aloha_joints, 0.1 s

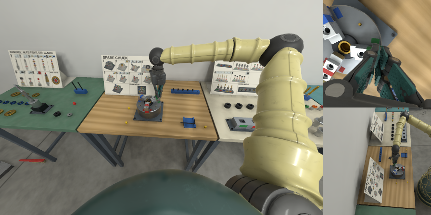R joints 116 44 69 112 -73 -81 62, 679 -146 990, 0 1 -100, 3 -100 -1, 3. Torso joints 573. Base. Head -15 45. Camera 129 -21 1424, 68 -18 -71, -26 -97 0
[2.029, 0.763, 1.199, 1.952, -1.277, -1.408, 1.075, 0.03, 0.573, 0.000, 0.000, 0.000, -0.261, 0.785]

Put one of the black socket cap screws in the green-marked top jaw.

[2.034, 0.764, 1.200, 1.952, -1.274, -1.410, 1.074, 0.00, 0.574, 0.000, 0.000, 0.000, -0.259, 0.784]
